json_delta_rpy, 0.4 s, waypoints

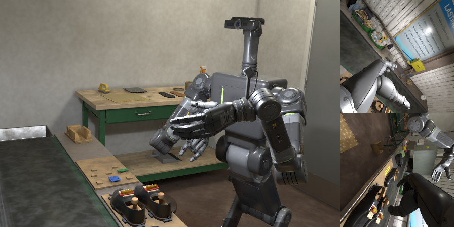R 340 -2 200, 70 -16 -70, 24 97 3, 40, tips 15 9 124, 15 84 126, 6 44 74, -10 41 66, -22 39 59. L 589 213 445, 24 -96 -12, -92 -26 29, 96, tips 15 12 123, 21 -106 124, 4 -106 125, -13 -107 122, -28 -104 102. Base. Camera 1312 908 688, -67 -70 -24, -73 68 4

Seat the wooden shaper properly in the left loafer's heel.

{"done": true}
